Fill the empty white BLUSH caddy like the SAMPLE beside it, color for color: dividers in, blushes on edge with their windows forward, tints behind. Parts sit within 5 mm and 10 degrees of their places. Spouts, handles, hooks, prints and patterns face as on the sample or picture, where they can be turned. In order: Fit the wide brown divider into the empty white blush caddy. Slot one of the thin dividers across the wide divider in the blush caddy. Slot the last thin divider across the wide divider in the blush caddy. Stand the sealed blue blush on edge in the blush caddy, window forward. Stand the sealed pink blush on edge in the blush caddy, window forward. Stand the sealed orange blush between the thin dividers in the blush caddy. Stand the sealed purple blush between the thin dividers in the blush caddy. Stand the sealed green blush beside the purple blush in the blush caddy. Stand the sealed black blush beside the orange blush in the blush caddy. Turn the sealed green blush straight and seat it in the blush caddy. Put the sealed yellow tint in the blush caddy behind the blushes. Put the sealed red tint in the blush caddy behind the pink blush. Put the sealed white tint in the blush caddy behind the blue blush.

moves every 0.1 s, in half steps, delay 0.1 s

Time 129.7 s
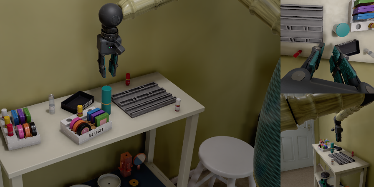C532 R482700619496600507407499462027e592613656

R554504597506490502500
R555510595506490502500
R551528587504490501500
R544542578504490501500
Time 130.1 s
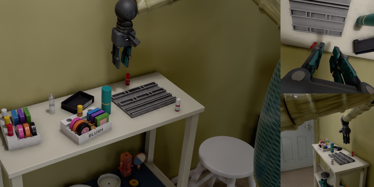C532 R492701638494599510411499455027e609614665

R533552560504494501500
R523552538503496500500
R511542518503498500500
R503528505
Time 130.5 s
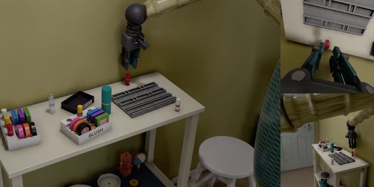C532 R501712654492599512414499449027e618620670

R500512500
hold
hold
hold
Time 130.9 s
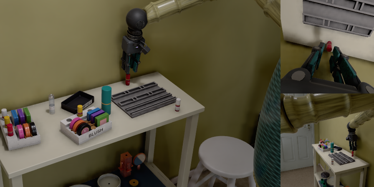C532 R502716655492599513414500449027e618621671

hold
R495510496
R493520496e489518501
R494532498
R498536499
